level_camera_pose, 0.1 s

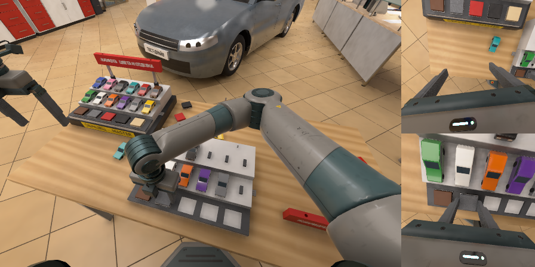R -122 552 198, 0 100 0, 97 0 -26, 55. L -517 358 372, 0 100 0, 100 0 0, 128. Base. Head 0 48. Camera 597, 0 75 67, 100 0 0
R469638300500600500597500474055 L371590343500600500600500500128 B500500500 E500500

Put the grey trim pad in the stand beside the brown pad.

R469638299500600500597500474045 E499500
